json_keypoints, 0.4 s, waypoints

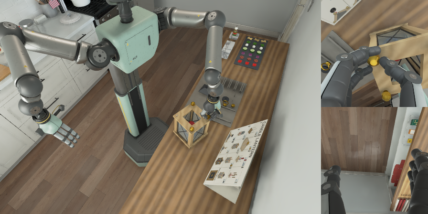R 202 -593 423, 1 0 -100, 91 41 1, 126, tips 0 -75 145, 23 74 147, 0 74 147, -23 74 147. L 586 68 233, 1 0 -100, -49 -87 0, 21, tips 0 18 144, 23 2 141, 0 -21 147, -23 -9 146. Base. Camera 864 -557 1188, -45 40 -80, 72 69 -6
{"right": {"points": [201.1, -593.3, 543.1, 135.1, -623.2, 422.7, 268.5, -563.5, 423.5], "thumb": [0.0, -75.3, 145.1], "index": [23.0, 73.7, 146.7], "middle": [0.0, 73.7, 146.7], "ring": [-23.0, 73.7, 146.7]}, "left": {"points": [585.0, 68.3, 353.4, 575.6, 50.4, 233.4, 595.7, 86.0, 233.5], "thumb": [0.0, 18.0, 144.3], "index": [23.0, 1.6, 141.4], "middle": [0.0, -20.6, 146.9], "ring": [-23.0, -9.4, 145.6]}, "base": [0.0, 0.0, 0.000]}

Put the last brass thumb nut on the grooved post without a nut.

{"right": {"points": [200.6, -593.2, 543.4, 134.6, -623.1, 423.0, 268.0, -563.4, 423.8], "index": [23.0, 73.6, 146.8], "middle": [0.0, 73.6, 146.8], "ring": [-23.0, 73.6, 146.8]}, "left": {"points": [588.0, 106.7, 389.4, 575.3, 84.1, 269.4, 601.7, 129.0, 269.4], "thumb": [0.0, 24.7, 144.9], "index": [23.0, -20.6, 145.7], "middle": [0.0, -25.3, 147.0], "ring": [-23.0, -22.4, 145.6]}, "base": [-0.1, -0.6, -0.001]}
